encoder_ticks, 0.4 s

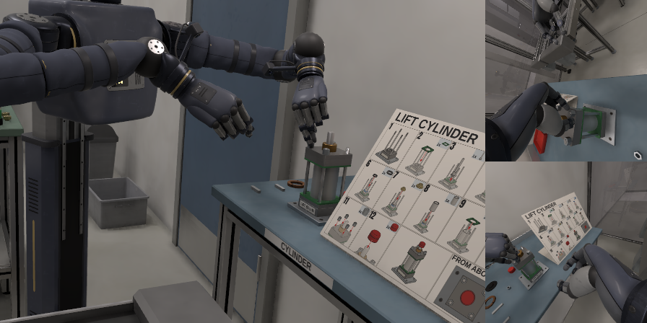R joints 77 55 -74 132 48 -59 110, 494 -64 205, 12 70 -71, 99 -17 0, 11, tips 15 28 124, 15 65 125, 6 43 74, -10 40 66, -21 39 59. L joints 78 50 -68 108 83 -63 -26, 552 140 170, 32 9 -94, -24 97 1, 8, tips 15 -30 124, 15 -62 126, 7 -45 63, -10 -42 56, -22 -42 51. Torso joints 677. Base. Camera 1055 -956 427, -51 82 -26, 84 54 9
2919,2674,1209,3548,2589,1381,3294,11,15,28,124,15,65,125,6,43,74,-10,40,66,-21,39,59,2933,2618,1270,3277,2993,1328,1750,8,15,-30,124,15,-62,126,7,-45,63,-10,-42,56,-22,-42,51,677,0,0,2048

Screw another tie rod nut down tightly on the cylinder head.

2916,2675,1208,3547,2585,1383,3295,12,15,28,124,15,65,125,7,43,73,-10,40,66,-22,39,60,2932,2521,1249,3362,2617,1083,2394,9,15,-30,124,15,-64,126,7,-44,67,-10,-41,62,-21,-39,57,679,0,0,2048
